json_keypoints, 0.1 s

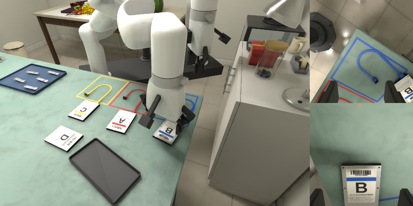R 705 -149 75, -1 0 -100, -77 -64 0, 89. L 544 19 165, 0 0 -100, 100 -9 0, 60. Camera 1057 -285 462, -74 22 -64, 29 96 -1
{"right": {"points": [705.9, -149.3, 195.2, 747.0, -114.5, 75.0, 663.1, -184.0, 75.5]}, "left": {"points": [543.7, 19.2, 285.2, 583.9, 15.3, 165.3, 504.1, 22.5, 165.1]}}

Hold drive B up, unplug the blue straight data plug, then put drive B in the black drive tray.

{"right": {"points": [704.8, -149.0, 195.2, 746.0, -113.9, 75.0, 662.2, -183.7, 75.4]}, "left": {"points": [543.8, 19.3, 285.6, 584.0, 15.3, 165.7, 504.3, 22.7, 165.4]}}
